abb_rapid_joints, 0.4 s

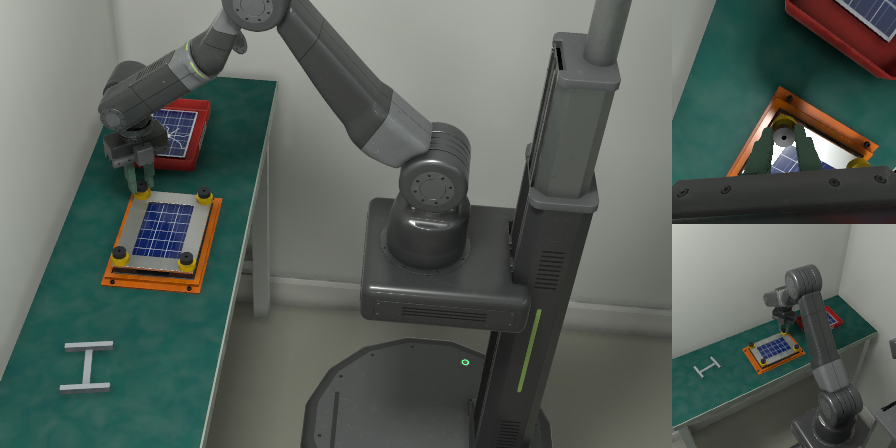R joints 4 51 77 0 52 50, 611 -102 60, 0 0 -100, -81 -59 0, 23. Torso joints 410. Base. Camera 167 1401 1376, 3 -74 -68, -100 -8 4
MoveAbsJ [3.8,51.4,77.1,0.2,51.6,49.8], vmax, fine, tool0;
g_MoveTo 23.4;
Set_torso [409.5];
Set_base [0.0,0.0,0.0];

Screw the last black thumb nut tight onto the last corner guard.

MoveAbsJ [3.8,51.4,77.3,0.3,51.3,105.3], vmax, fine, tool0;
g_MoveTo 17.4;
Set_base [0.0,0.1,0.0];
